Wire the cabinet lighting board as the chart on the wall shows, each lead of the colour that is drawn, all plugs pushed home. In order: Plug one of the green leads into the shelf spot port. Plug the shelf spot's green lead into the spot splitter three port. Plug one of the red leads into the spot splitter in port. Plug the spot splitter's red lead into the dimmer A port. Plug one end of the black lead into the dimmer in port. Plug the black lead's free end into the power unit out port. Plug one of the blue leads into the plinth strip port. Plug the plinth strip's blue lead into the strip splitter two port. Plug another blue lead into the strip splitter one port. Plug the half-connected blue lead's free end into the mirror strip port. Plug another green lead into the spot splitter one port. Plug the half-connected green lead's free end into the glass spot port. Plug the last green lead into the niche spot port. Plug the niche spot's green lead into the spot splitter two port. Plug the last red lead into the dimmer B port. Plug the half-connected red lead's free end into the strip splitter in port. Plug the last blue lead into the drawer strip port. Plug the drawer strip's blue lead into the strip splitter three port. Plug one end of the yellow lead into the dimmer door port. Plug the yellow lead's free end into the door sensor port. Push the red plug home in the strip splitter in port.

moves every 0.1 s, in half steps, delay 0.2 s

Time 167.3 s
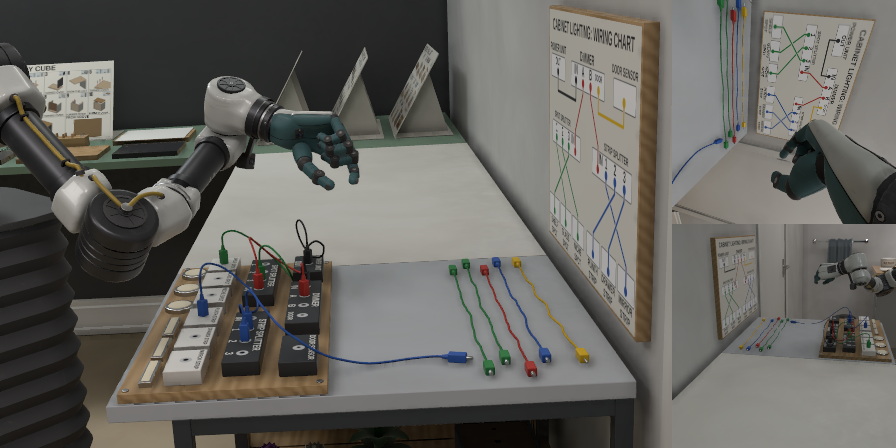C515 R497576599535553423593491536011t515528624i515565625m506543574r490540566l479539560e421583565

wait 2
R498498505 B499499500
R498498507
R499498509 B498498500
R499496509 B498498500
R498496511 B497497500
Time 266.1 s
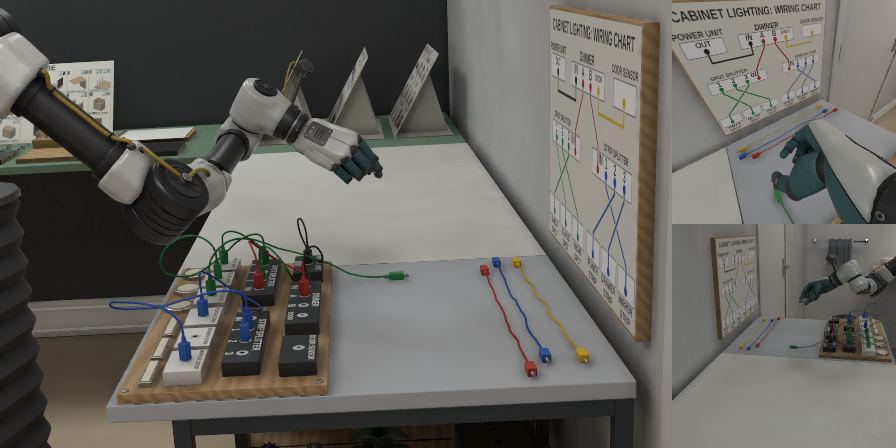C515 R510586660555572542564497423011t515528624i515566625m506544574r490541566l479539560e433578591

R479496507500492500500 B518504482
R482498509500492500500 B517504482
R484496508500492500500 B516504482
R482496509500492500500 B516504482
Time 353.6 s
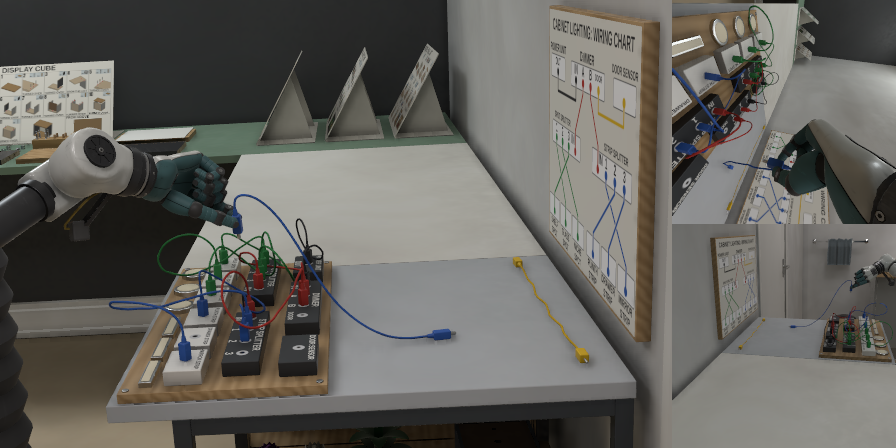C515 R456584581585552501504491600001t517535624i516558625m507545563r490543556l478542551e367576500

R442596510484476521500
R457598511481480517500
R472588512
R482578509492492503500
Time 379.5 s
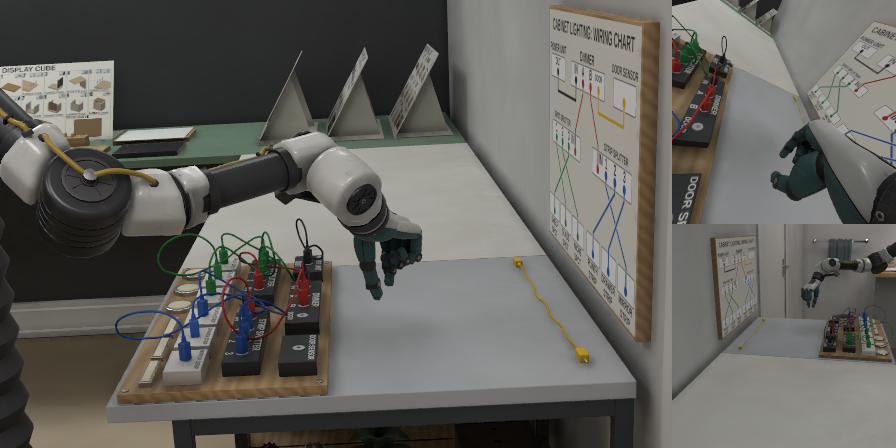C515 R510609577505598517548483586012t516528624i515566625m506543574r490540566l478539559e425560516

B518495541
B524494554
B529494564
B533494572
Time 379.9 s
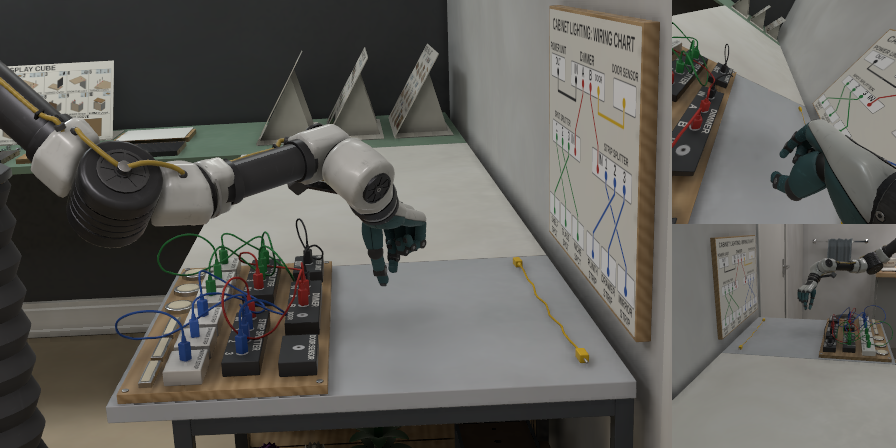C515 R514609595503598517540483590012t516528624i515566625m506543574r490540566l478539559e432560524

B534493576
B534493576
B533493573
B531493568
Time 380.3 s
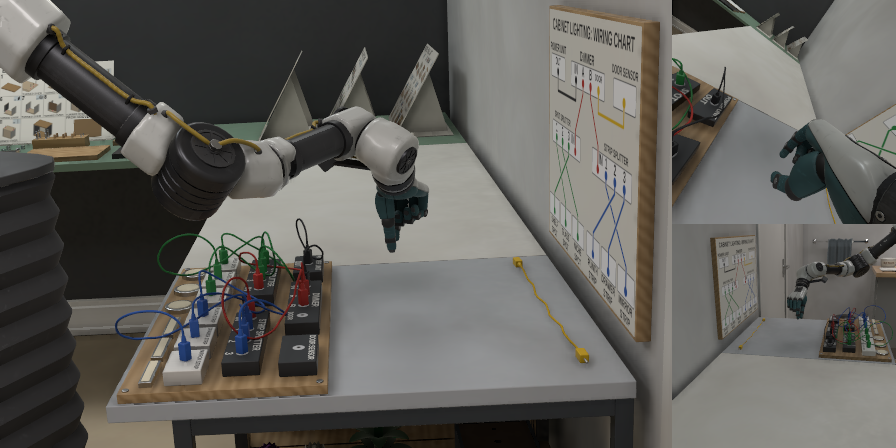C515 R518609640500598517520483596012t516528624i515566625m506543574r490540566l478539559e451560552

B527494560
B522495550
B516496538
B510498523
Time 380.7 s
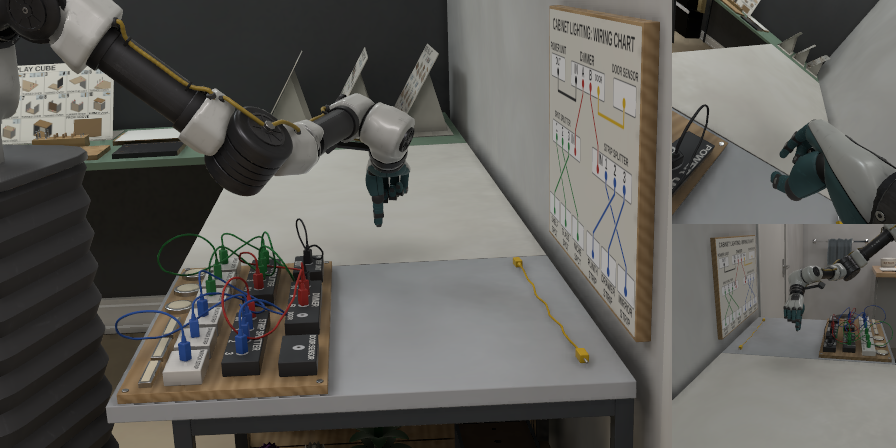C515 R512609681496599517502483599012t516528624i515566625m506543574r490540566l478539559e464560583

hold
hold
hold
hold
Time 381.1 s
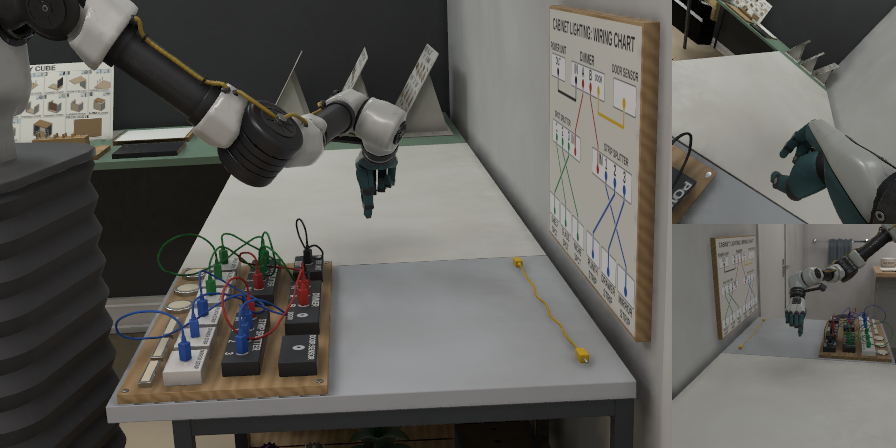C515 R509609692495599516496483599012t516528624i515566625m506543574r490540566l478539559e468560595

hold
hold
hold
hold
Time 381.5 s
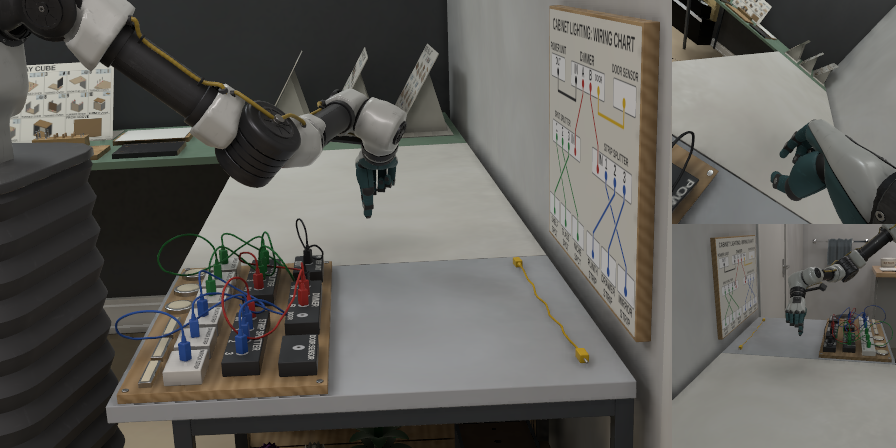C515 R509609692495598517496483598012t516528624i515566625m506543574r490540566l478539559e467560595

hold
hold
hold
Re504504499
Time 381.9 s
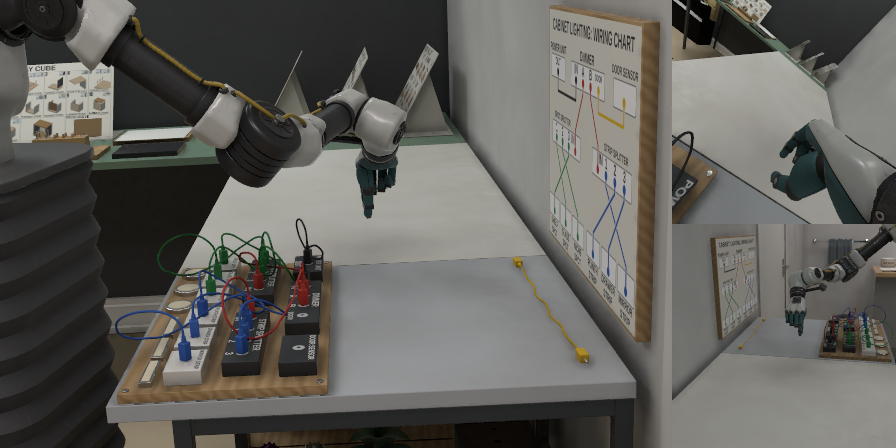C515 R509609692495598517496483598012t516528624i515566625m506543574r490540566l478539559e467560595

R498494501e508508497
Re509512495
Re511514494
Re512516492
Re516518490
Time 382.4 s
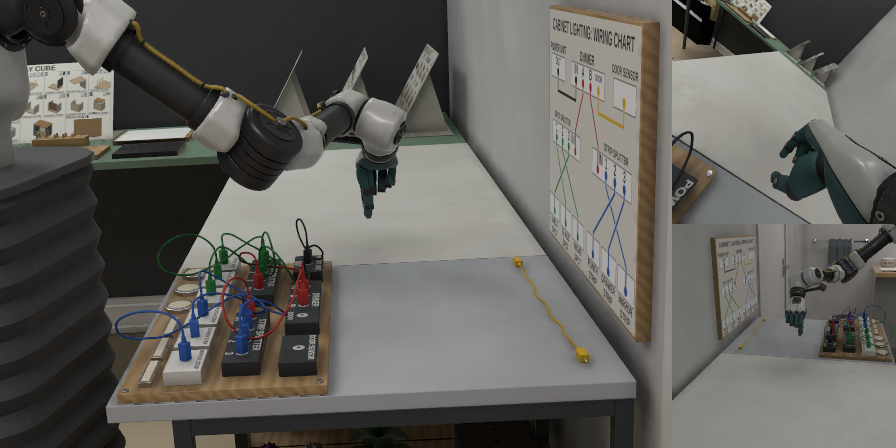C515 R509609692495598517496483598012t516528624i515566625m506543574r490540566l478539559e468561595

R497494499e518520490
Re519520489
Re521520488
Re521520488
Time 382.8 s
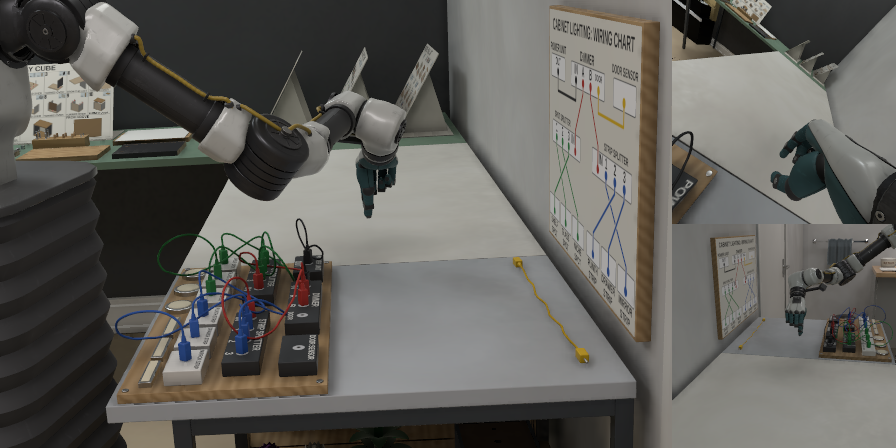C515 R509609692495598517496483598012t516528624i515566625m506543574r490540566l478539559e471565593

Re522518490
Re522516490
Re522514490
Re522512490
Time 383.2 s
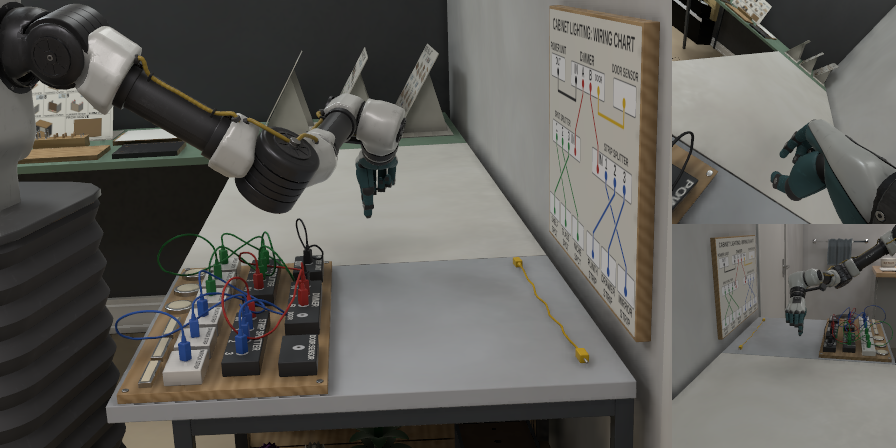C515 R509609692496598517496483598012t516528624i515566625m506543574r490540566l478539559e474569591

Re522510490
Re522508490
Re522506490
Re522504490
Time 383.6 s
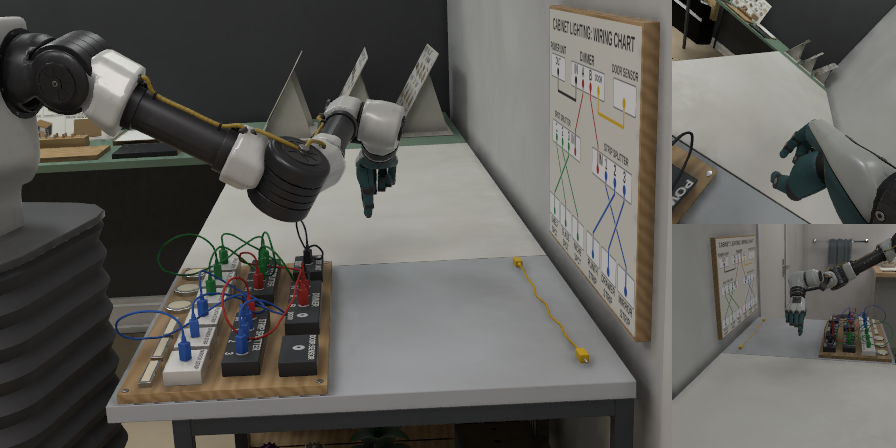C515 R509609692496598517496483598012t516528624i515566625m506543574r490540566l478539559e478572589

R497498499e522500490
Re518498491
Re514496493
Re511494496
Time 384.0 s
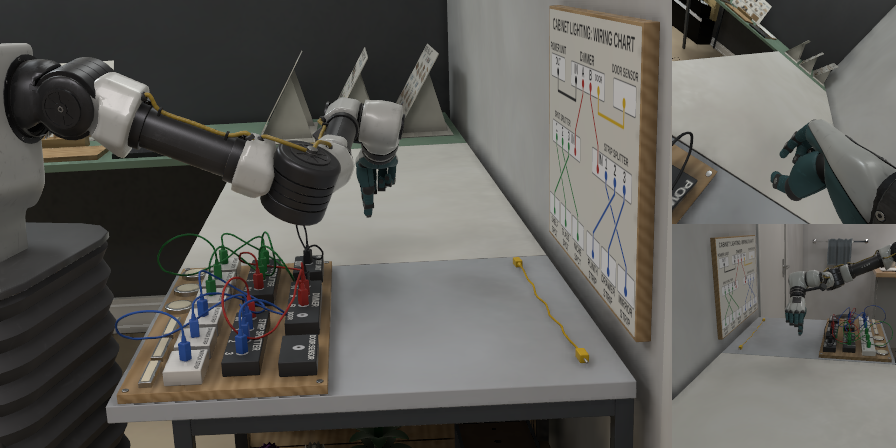C515 R509609692496598517496483598012t516528624i515566625m506543574r490540566l478539559e482573587

R497498499
Re506498498
R497498499
hold
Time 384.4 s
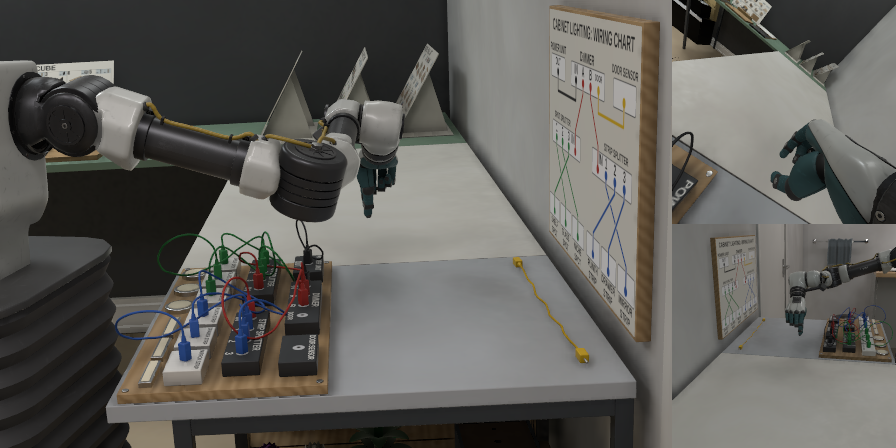C515 R509609692495598517496483599012t516528624i515566625m506543574r490540566l478539559e485572585

hold
hold
hold
R528498488499514504500
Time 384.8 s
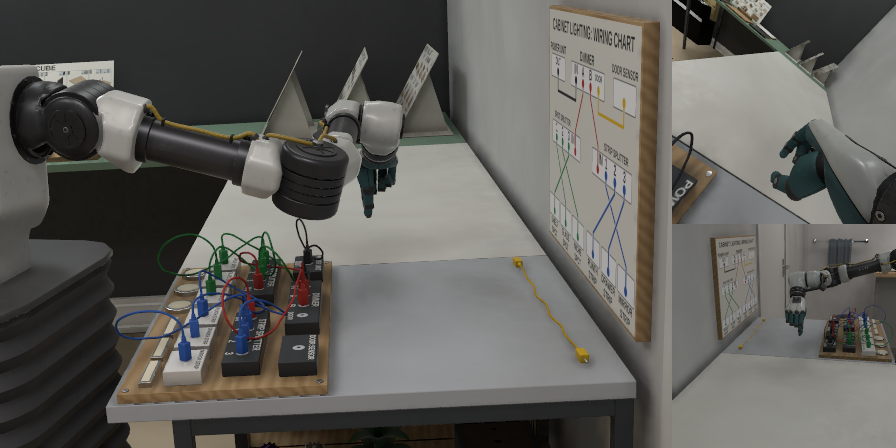C515 R509609692495598517496483598012t516528624i515566625m506543574r490540566l478539559e485571585

R557498475498528511500
R587498465496546518500
R599498461494558524500
R603498461495566527500
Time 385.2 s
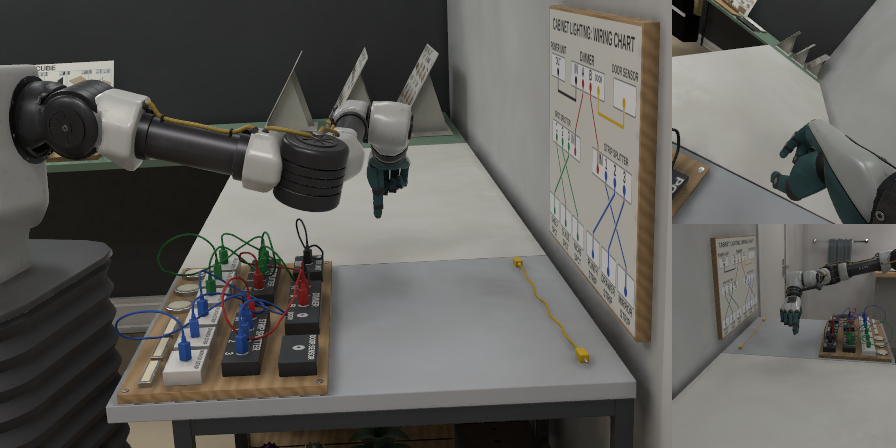C515 R516609689493598517508484598012t516528624i515566625m506543574r490540566l478539559e486568584

R599498461499566528500
R597500461503568527500
R595500458507568525500
R591500457509568524500
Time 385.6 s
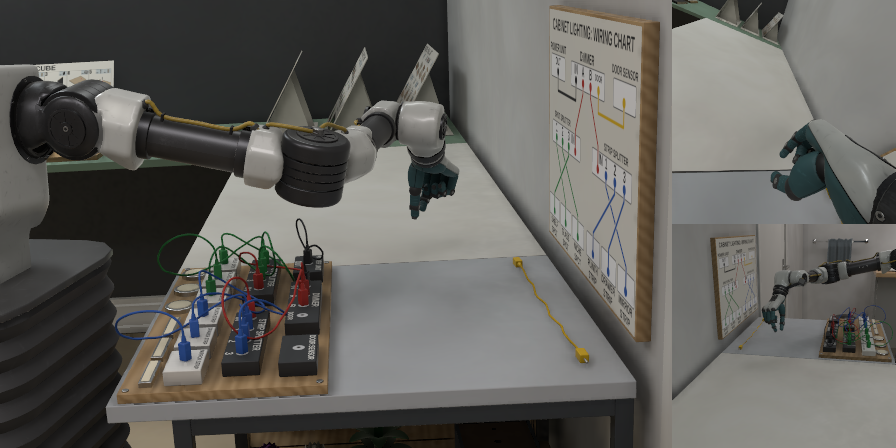C515 R535609682482596520550491586012t516528624i515566625m506543574r490540566l478539559e486566584

R590500455512566523500
R590504453518566521500
R587510452521566518500
R584520451526564512500
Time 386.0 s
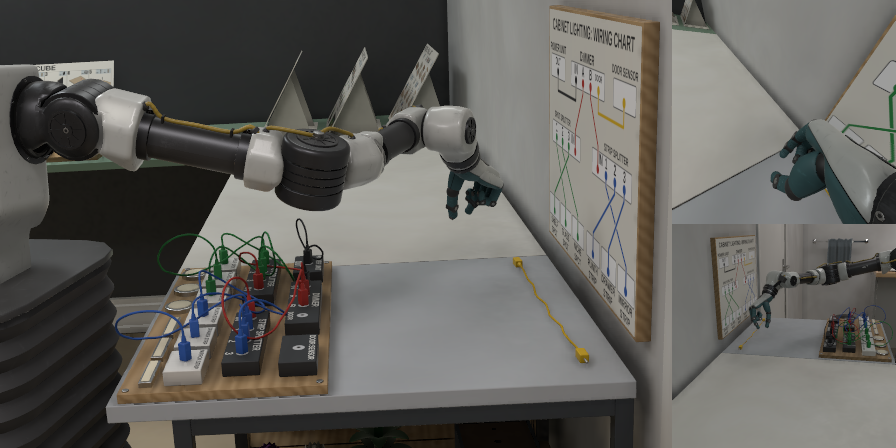C515 R553609675478591535583498556012t516528624i515566625m506543574r490540566l478539559e486568585

R577530454527560510500
R562544461523548505500
R549550472516534503500
R531550485507520502500
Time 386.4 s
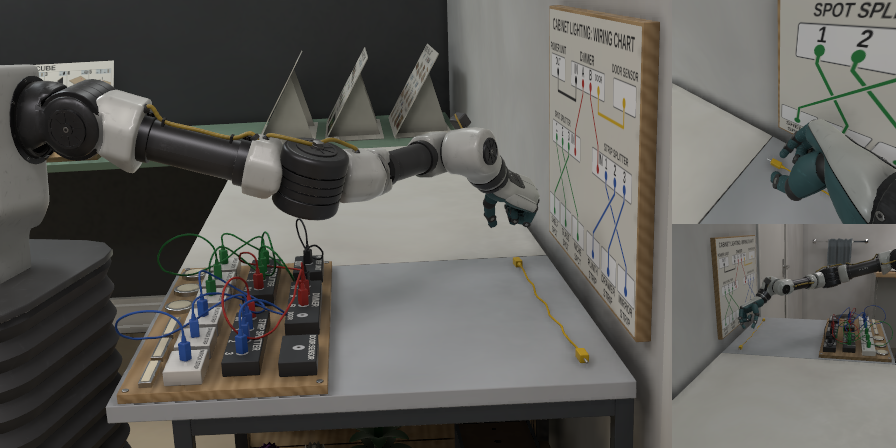C515 R570614667489582556598500518012t516528624i515566625m506543574r490540566l478539559e485571585

R516538497502508499500
R503522501
hold
hold
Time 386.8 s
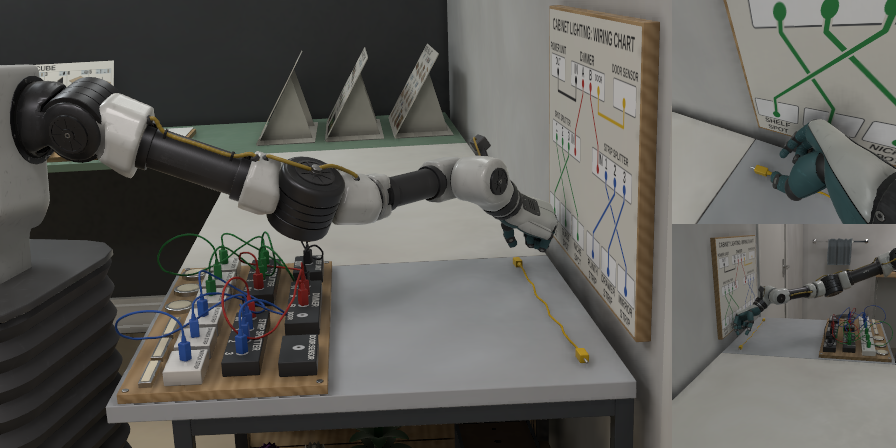C515 R577623665495579561600501507012t516528624i515566625m506543574r490540566l478539559e483580592

hold
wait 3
R493494498
hold
R492492496
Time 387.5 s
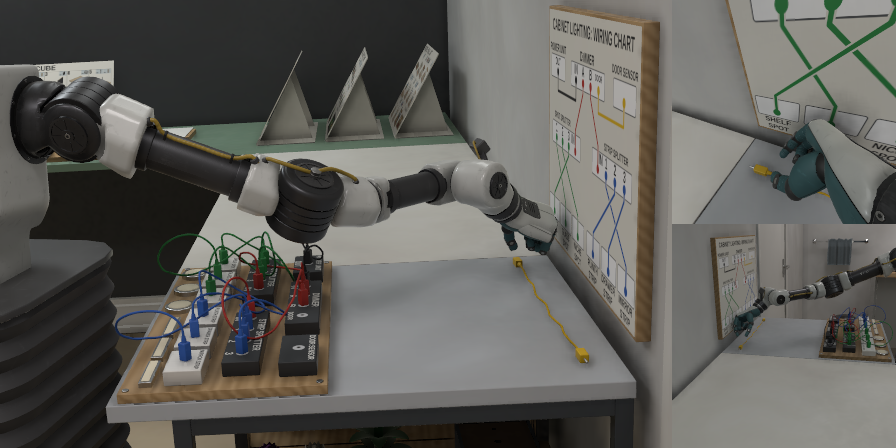C515 R577623665496579561600500507012t516528624i515566625m506543574r490540566l478539559e482581594

hold
hold
hold
R493508515
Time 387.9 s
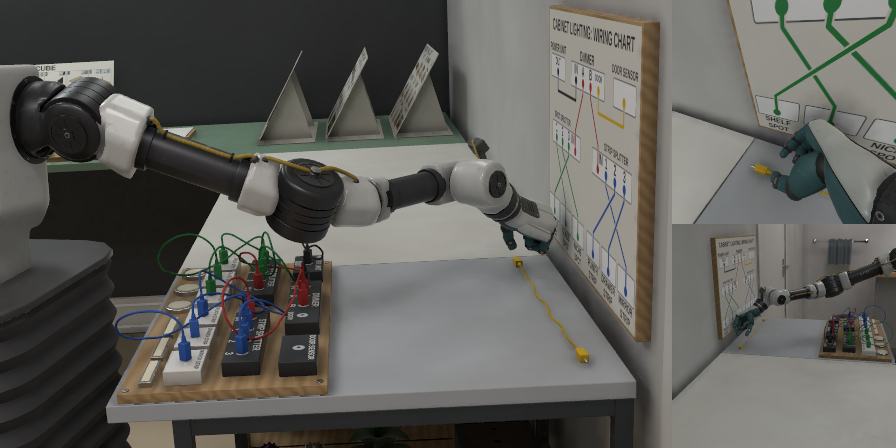C515 R577623665496579561600500507012t516528624i515566625m506543574r490540566l478539559e483581592

R492522531502502499500
R491536539
R492538537
R494536525
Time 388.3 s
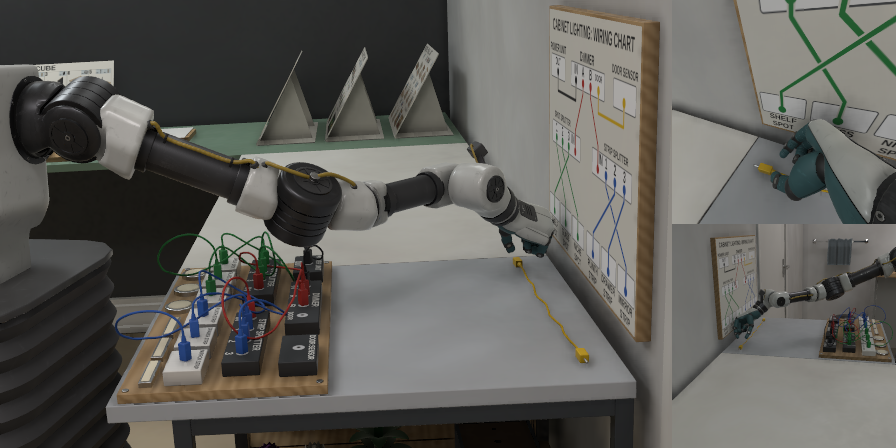C515 R576626668496579562600500506012t516528624i515566625m506543574r490540566l478539559e482583596

R495530515
R497516503
Rt500504500i500495500
Rt499504500
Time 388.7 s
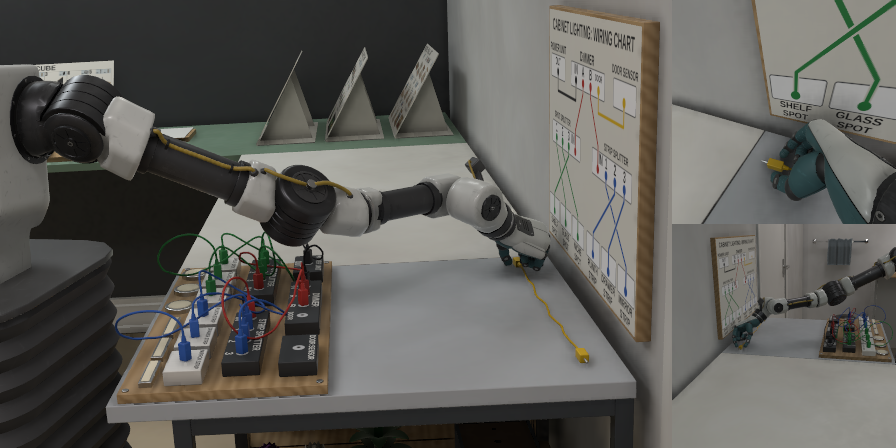C515 R576633673496578562600500506012t516528624i515566625m506543574r490540566l478539559e479586607

Rt499504500i500495500
Rt499504500i500495500
Rt499504500i500495500
Rt499504500i501494500
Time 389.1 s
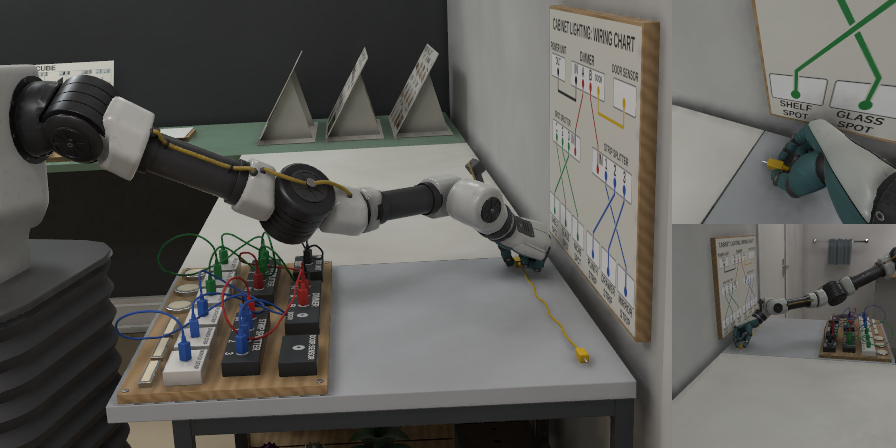C515 R576633673497578562600500506006t516531624i516561626m506543574r490540566l478539559e479586609

Rt499505500i501494500
Rt499504499i501495498
R493500498t499509497i501491496m500500498r500501498l501500498
Rt500514495i502486494m501500497r500500497
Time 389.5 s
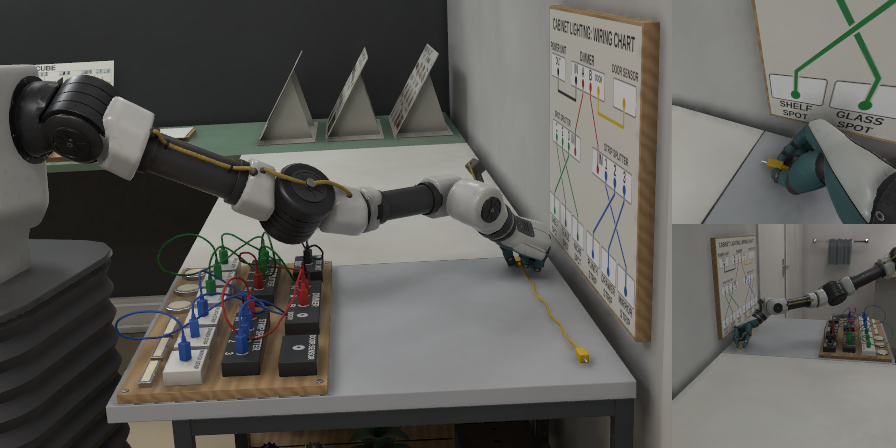C515 R576633673497578562600500506002t516533625i516558627m506543574r490540566l478539559e479586609

R493494498t500515495r500500497l501500497
R494470500i503486495m500500497r500500497
R492444503497500499500m500500497r500500497l501500498
R483424500485496499500t500510497i501490497m500500497r500500497l500500498
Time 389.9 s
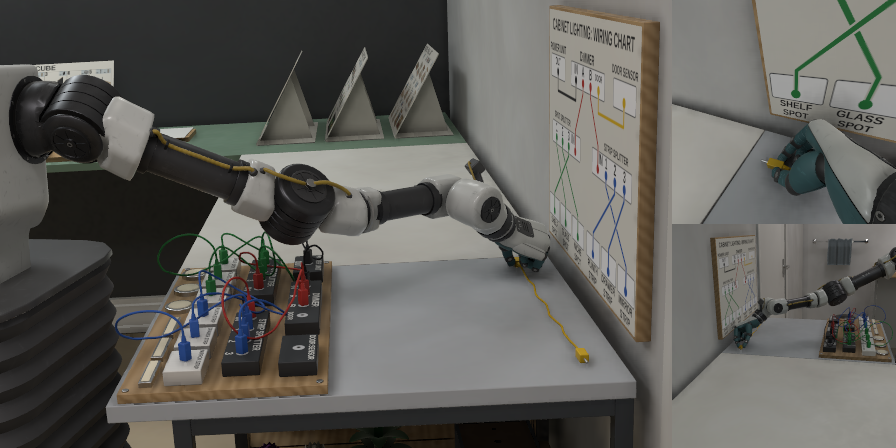C515 R576633673496579562600500506001t516534624i516557625m507544571r490540563l479539557e479586609

R468424494468490499500t501512496i501488496m500500497r500500497l500500498
R452438479450488497500t502513496i501487495m500500497l500500498
R442456461439490494500t502514495i502485494m500500497r500501497l500501498
R438470450436496487500m500500497l500501498
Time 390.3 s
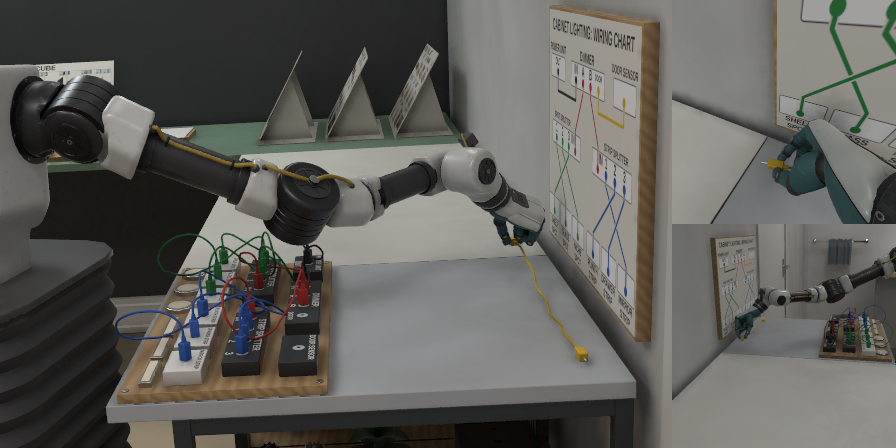C515 R573621673495586551600500509001t515534624i516557626m506544567r490540559l479539554e481584603

R437476448435502479500
R433480449439506471500m500501498r499501499l500501499
R430480446442510463500
R429482443449514459500
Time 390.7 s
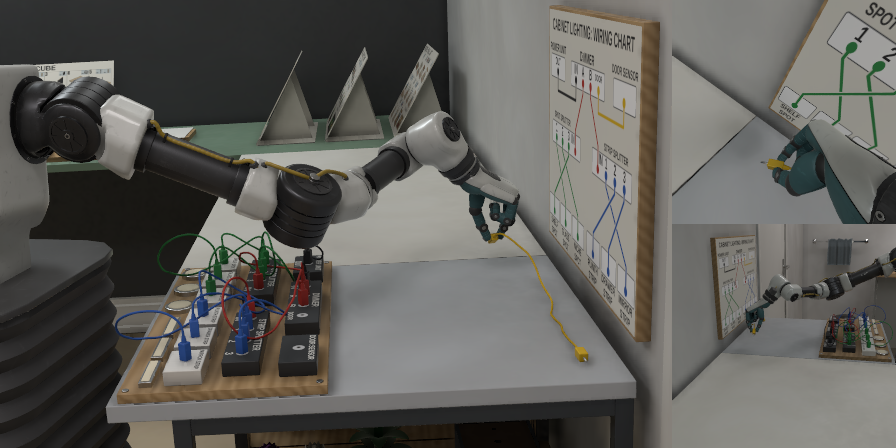C515 R562617663504599512599494511001t515534624i516557625m507544564r491541557l479540552e481583594

R427484437456516454500r500502499l500501499
R426488435464516451500
R426488435470516451500
R432488439481514458500
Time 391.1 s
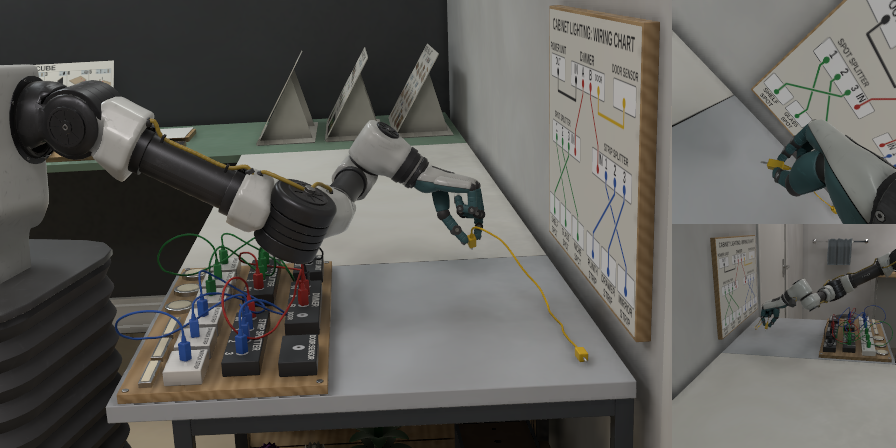C515 R550614651531593479595470508002t515534624i516557625m507545563r490542556l478542551e479586586

R440488445490512465500
R461492463494508477500
R481496483
hold
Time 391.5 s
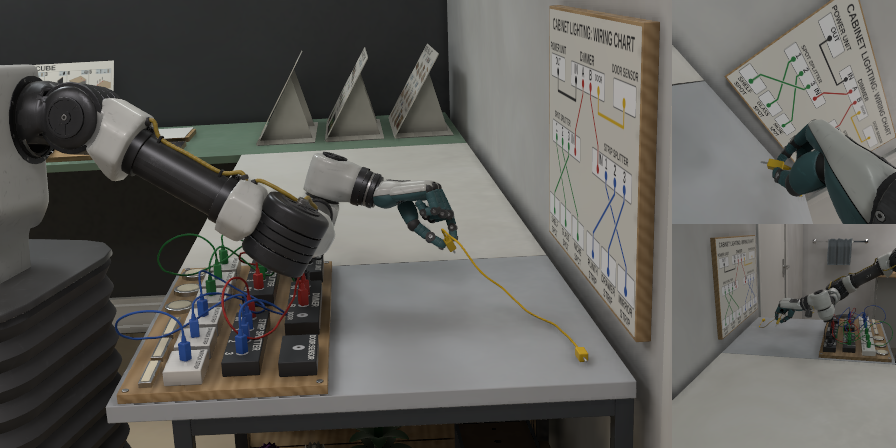C515 R539611640552578466584446505002t515534624i516557625m507545563r490543556l478542551e476588576

Rt503510497i502491497
Rt502507498i501494498l500500501
Rm500500501r500500501l501499501
hold
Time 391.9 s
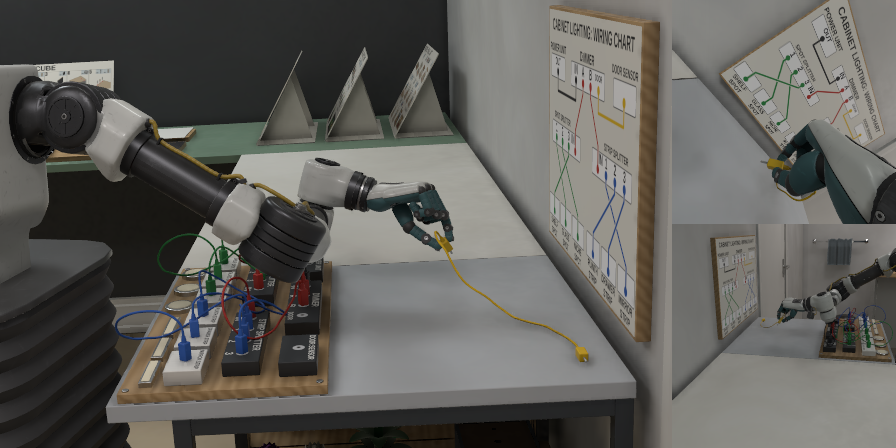C515 R538611639554577465583444504002t516534624i516557626m507545563r490543556l478542551e475590575

R500498500r500499501l501499501
hold
R500498500
hold
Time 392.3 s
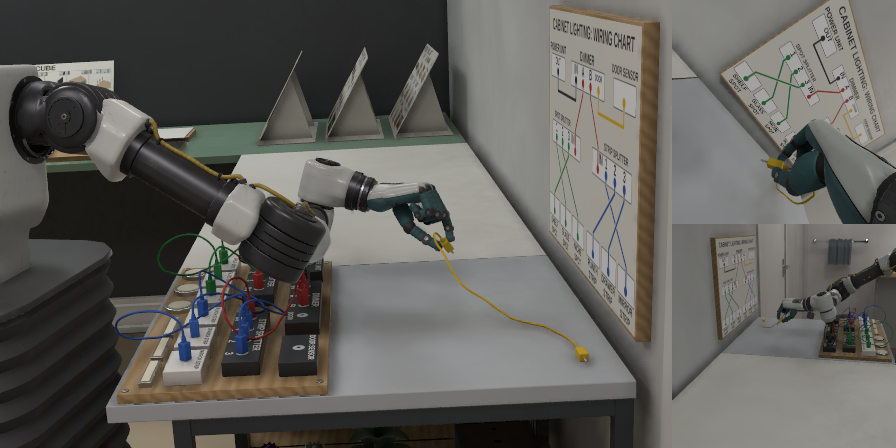C515 R538611639554577465583444504002t517534624i516558626m507545564r490542557l479541552e475590575

hold
R498498501
Re494504500
Re486508503
R497498499m500499501r500500501l500500501e478510504
R497498499e472510506
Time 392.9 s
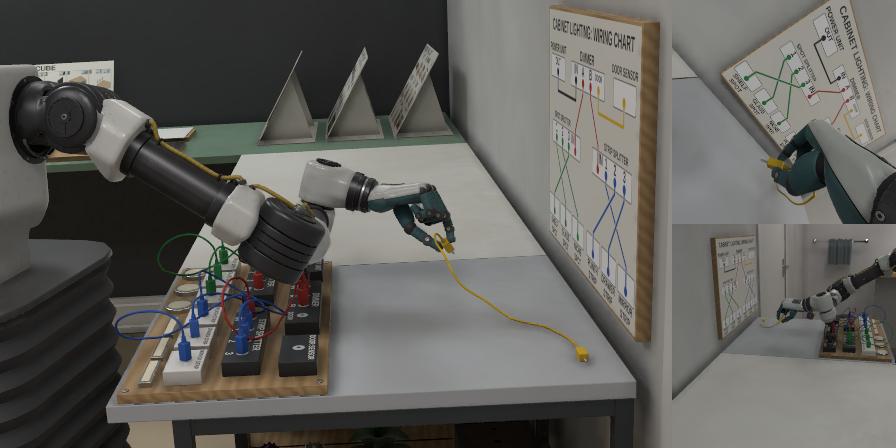C515 R538612639553577465583444504002t517534624i516558626m507545564r490542557l479541552e475591576

Re469508507
Re467502510
Re465496510
Re465490510
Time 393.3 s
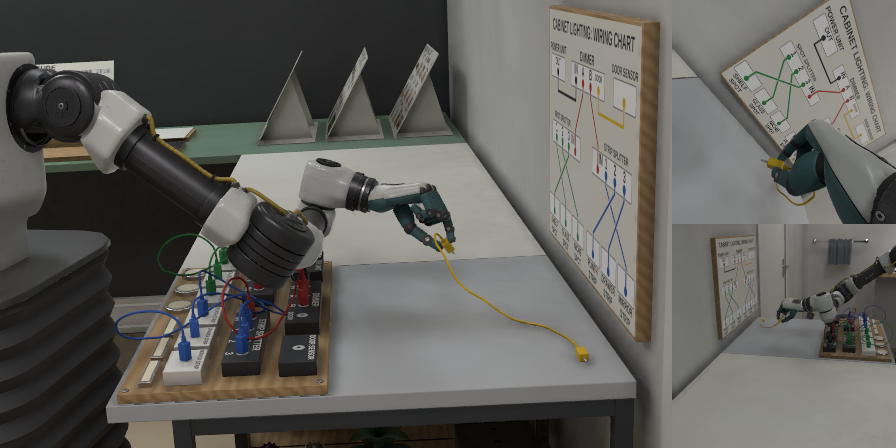C515 R538612639553577465583444504002t517534624i516558626m507544565r490542558l478541553e470592577

Re467486510
Re469482509
Re472480510
Re474478509
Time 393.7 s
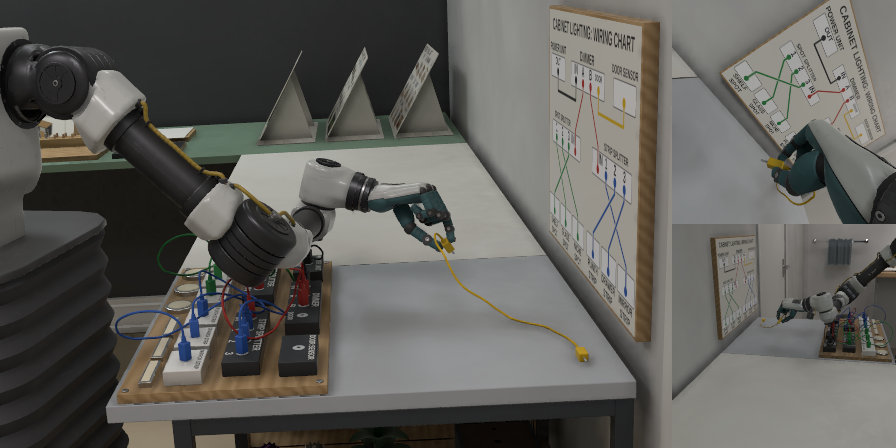C515 R538612639553577465583444504002t517534624i516558626m507544565r490542558l478541553e463591579

Re477478508
R498496501e482478509
Re486480507
hold
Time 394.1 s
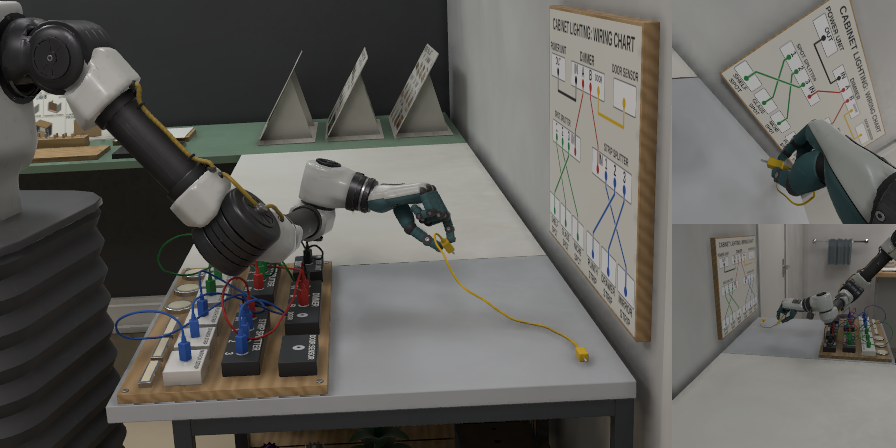C515 R538612639553577465583444504002t517534624i516558626m507544565r490542558l478541553e458587581

Re494490502
R498496501t500506499
hold
hold
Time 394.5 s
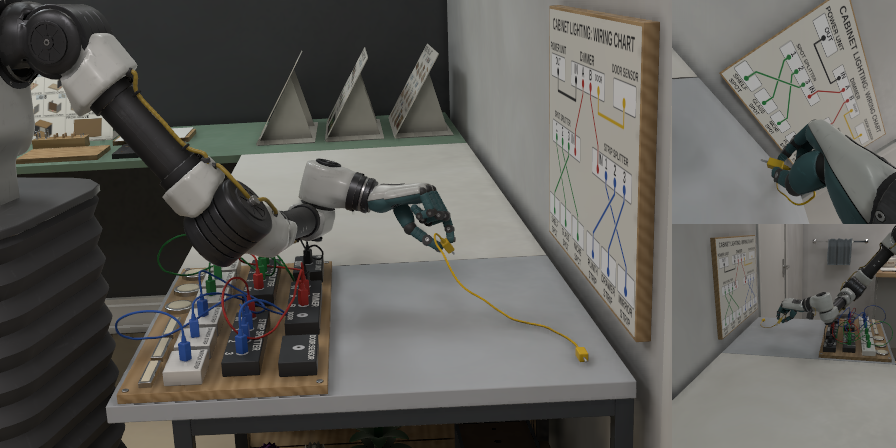C515 R538612639553577465583444504002t517534624i516558626m507544565r490542558l478541553e456585582

hold
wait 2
R497496503
R496496508500498500500 B500500498
R496496514 B500500495
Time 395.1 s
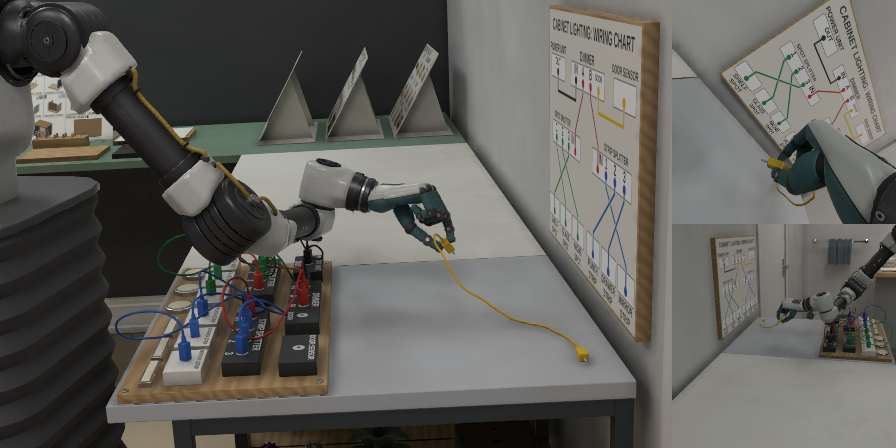C515 R538612639553577465583444504002t517534625i516557626m507544565r490542558l478541553e456585582

R494496519500496500500 B500501492
R494496525500496500500 B499501490
R492494532500494500500 B499501489
R492494537502494499500 B499501487
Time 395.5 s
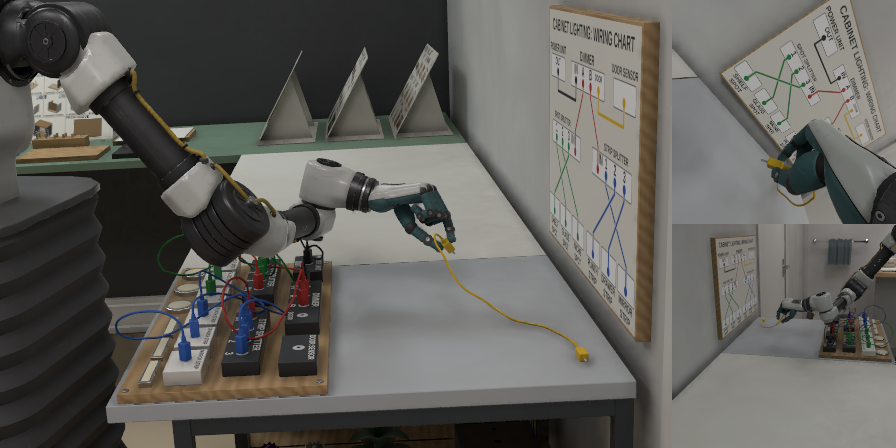C515 R538612639553577465583444504002t517534625i516557626m507544565r490542558l478541553e455585583

R489496542500492500500 B500502485
R490496548500492500500 B500502483
R489496553500492500500 B499502482
R488496557501492497500 B499502480
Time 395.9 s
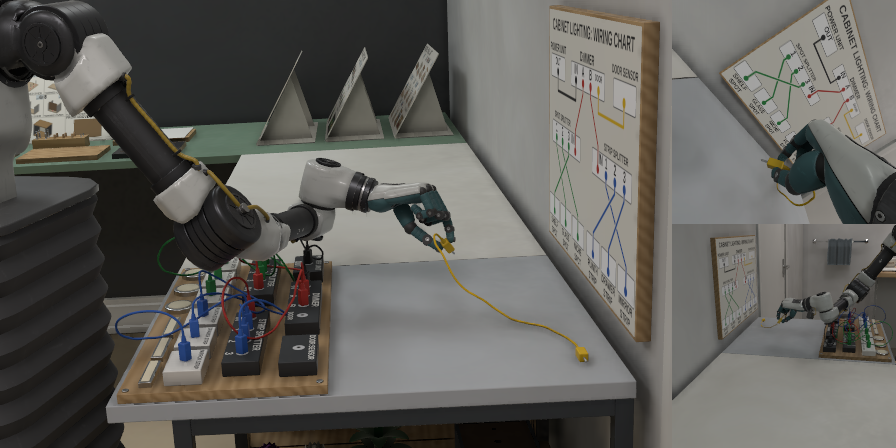C515 R538612639553577465583444504002t517534625i516557626m507544565r490542558l478541553e451587584

R488496557501490497500 B499502478
R488496562500488500500t499507498 B499502477
R487496564500488500500 B499502477
R485496567500488500500 B499502476
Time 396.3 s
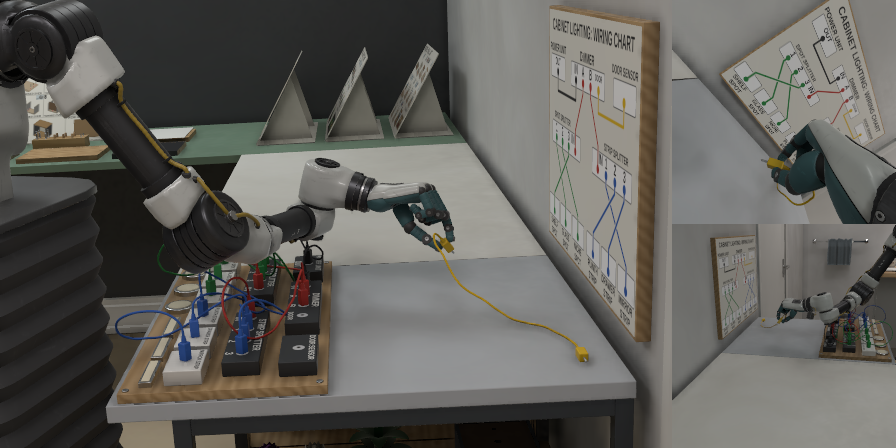C515 R538612639554577465583444504002t517534625i516557626m507544565r490542558l478541553e447589588

R485496567500490500500 B499502475
R486496569500490500500 B499502475
R484496569502488499500 B499502475
R484496569502488499500 B499502476
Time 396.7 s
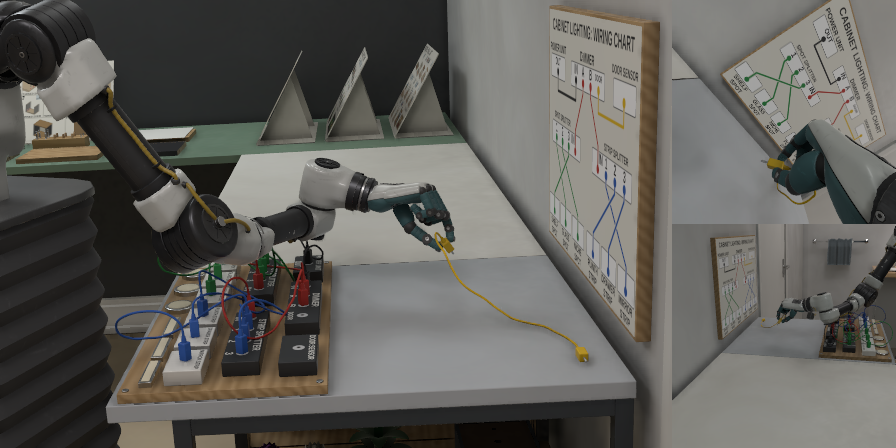C515 R538612639554577465583444505002t516534625i516557626m507544565r490542558l478541553e442591591

R485496567500488500500 B499503476
R485496567500488500500 B499503476
R487496564500488500500 B499502476
R487496560502490499500 B499502478
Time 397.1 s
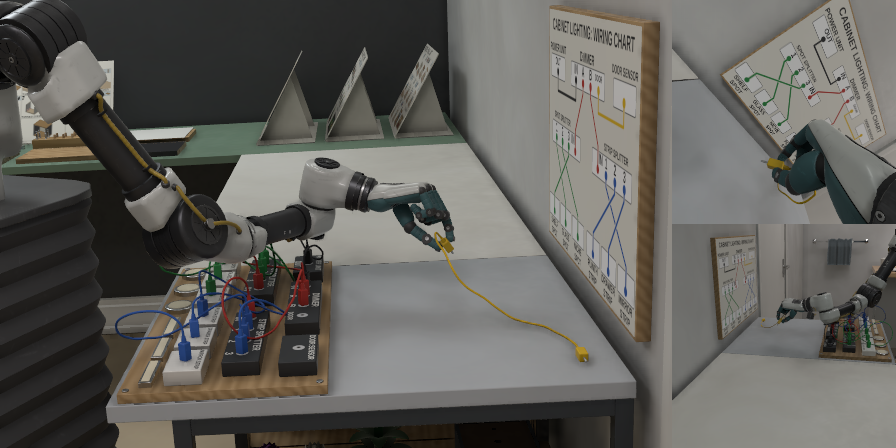C515 R538612639554577465583444505002t516534625i516557626m507544565r490542558l478541553e438590595

R488496557502490499500 B499502479
R487496553500492500500 B499502481
R488496549500492500500t501507498 B499501482
R489494546500492500500 B499501483
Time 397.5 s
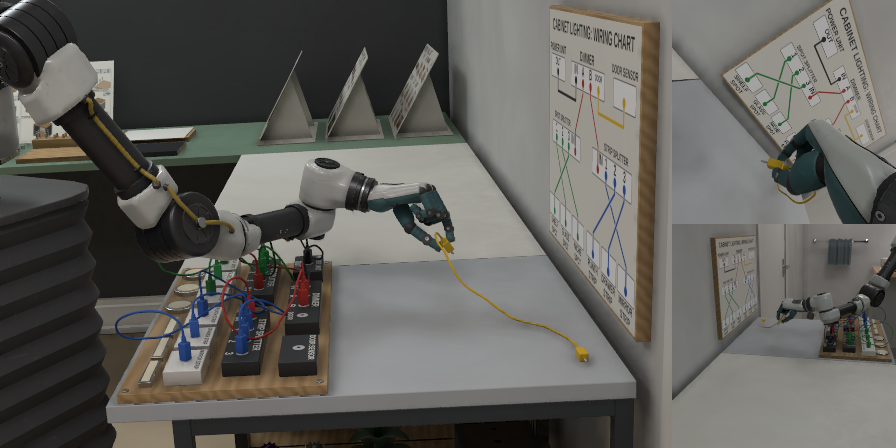C515 R538612640554577465583444505002t516534625i516557626m507544565r490542558l478541553e435589598

R491496539502492499500 B500501485
R491496535500494500500 B500502487
R492496531500496500500 B499501489
R492496526500496500500 B499501491
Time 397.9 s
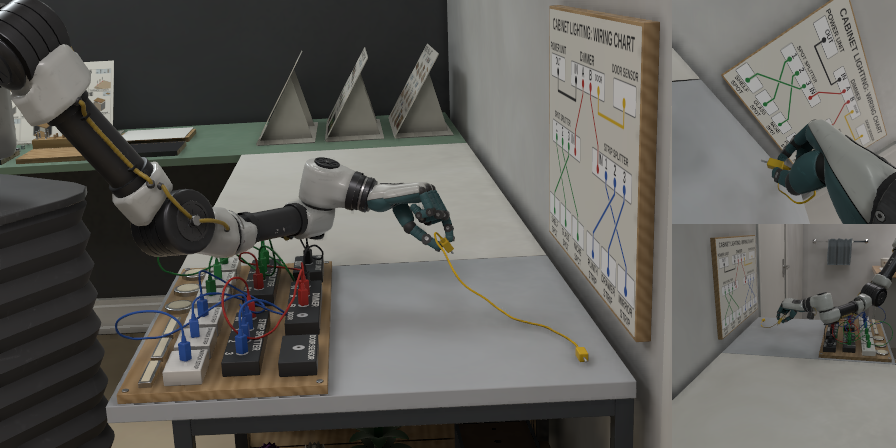C515 R538612640554577465583444505002t516534625i516558626m507544565r490542558l478541553e434588599

R493494517 B500501494
R497496510 B500501496
hold
R499496496 B500500498
